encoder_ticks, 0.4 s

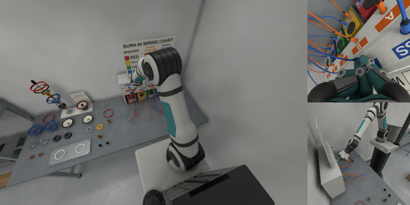R joints -10 32 106 117 -21 -95, 712 41 253, 56 -22 -80, 76 -26 60, 26, tips 0 42 55, -13 8 66, 11 0 138, -9 5 140, 12 0 71. Torso joints 780. Base. Camera 12 163 918, 57 -20 -80, -33 -94 0
1929,2407,3255,3383,1812,971,26,0,42,55,-13,8,66,11,0,138,-9,5,140,12,0,71,780,0,0,2048

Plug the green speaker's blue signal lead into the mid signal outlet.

1929,2417,3235,3406,1807,946,11,0,38,78,6,-2,24,-2,2,134,5,2,133,-5,5,20,780,0,0,2048
